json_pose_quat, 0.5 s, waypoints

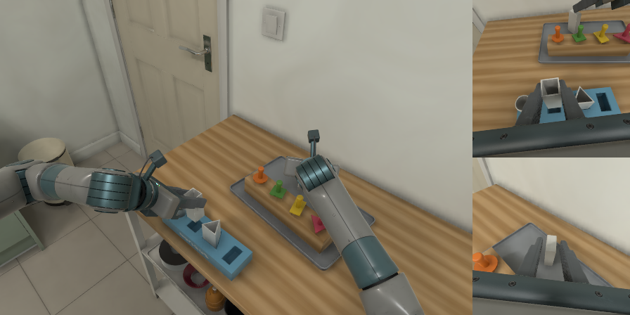R 833 -193 120, 79 16 -59, 18 -98 -2, 35. L 572 36 136, 69 -24 -68, -30 -95 4, 32. Camera 131 -259 719, 70 29 -65, 39 -92 1
{"right": {"position": [0.833, -0.193, 0.120], "rotation": [0.052, -0.889, -0.076, -0.448], "gripper": 0.035}, "left": {"position": [0.572, 0.036, 0.136], "rotation": [0.076, 0.908, -0.131, 0.390], "gripper": 0.032}}

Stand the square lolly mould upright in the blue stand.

{"right": {"position": [0.835, -0.193, 0.118], "rotation": [0.044, -0.887, -0.089, -0.451]}, "left": {"position": [0.568, 0.038, 0.112], "rotation": [0.064, 0.903, -0.148, 0.398], "gripper": 0.023}}
